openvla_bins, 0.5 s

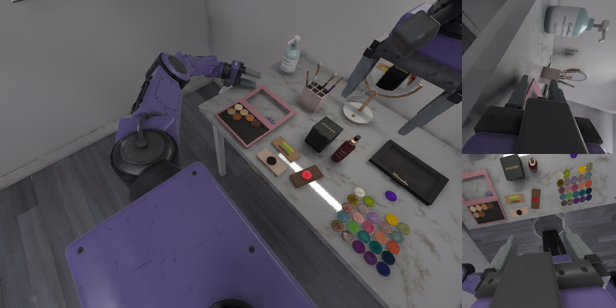R 243 -80 302, 0 49 87, 62 68 -39, 94. L 110 -334 826, 96 17 23, 29 -41 -86, 44. Camera 596, 0 -49 -87

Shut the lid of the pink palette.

128 128 128 128 128 128 255 137 141 127 128 128 128 120
